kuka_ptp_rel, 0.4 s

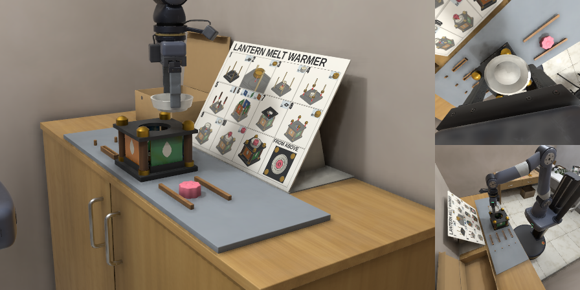R joints 8 27 79 0 74 12, 510 -66 178, 0 -1 -100, -34 -94 1, 90. Torso joints 530. Base. Camera -37 -1075 414, 53 80 -29, 84 -55 1

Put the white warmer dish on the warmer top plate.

PTP_REL {A1 -3.61, A2 -2.29, A3 5.80, A4 0.00, A5 -3.50, A6 3.62}
GRIP(86.0)
